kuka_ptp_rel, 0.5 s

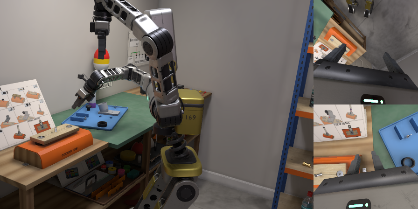R joints 97 68 -92 126 -121 88 83, 458 -311 168, 53 -26 -81, -43 -90 0, 34. L joints 168 22 -124 74 155 -115 44, 308 148 514, 0 0 -100, 0 100 0, 110. Torso joints 405. Base. Camera 241 1430 696, -11 -95 -28, -99 10 7

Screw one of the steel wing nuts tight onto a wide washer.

R: PTP_REL {A1 -1.06, A2 13.71, A3 2.75, A4 -3.94, A5 -1.00, A6 2.42, A7 -1.98}
L: PTP_REL {A1 0.02, A2 0.03, A3 0.00, A4 0.07, A5 0.01, A6 0.03, A7 0.02}
